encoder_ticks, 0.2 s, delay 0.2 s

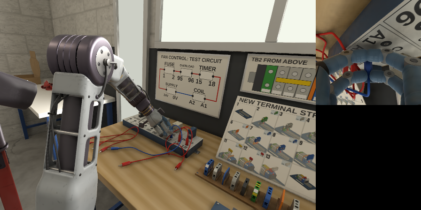R joints -30 11 112 -51 58 18, 825 100 861, 46 -50 -73, 76 65 2, 0, tips 18 -6 130, 18 3 130, -18 9 130, -18 -9 130. Torso joints 128. Base. Camera 247 -312 1246, 72 62 -32, 66 -75 5
1712,2175,3322,1466,2711,2254,0,18,-6,130,18,3,130,-18,9,130,-18,-9,130,128,0,0,2048

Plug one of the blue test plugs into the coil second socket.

1713,2171,3317,1478,2717,2239,0,18,13,115,18,-24,106,-18,-20,106,-18,20,107,128,0,0,2048
